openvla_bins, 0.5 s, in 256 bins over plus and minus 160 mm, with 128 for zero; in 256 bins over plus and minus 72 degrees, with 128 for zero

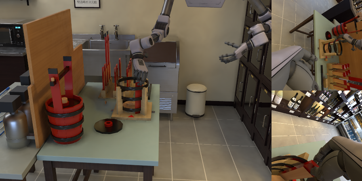R 21 -45 1706, -25 92 30, 49 38 -78, 3, tips 15 39 124, 21 57 125, 5 56 125, -12 43 56, -28 40 50. L 554 -253 1826, -81 -13 57, 38 -86 35, 96, tips 15 12 123, 26 -105 124, 5 -106 125, -16 -106 122, -40 -102 103. Base. Camera 795, 0 -93 -37

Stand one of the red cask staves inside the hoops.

129 130 126 128 128 128 7 124 98 144 130 147 137 128 143 136 128 128 128 128 128 128 128 128 128 128 128 128 255 128 128 128 128 128 128 128 128 128 128 128 128 128 128 128 128 128 128
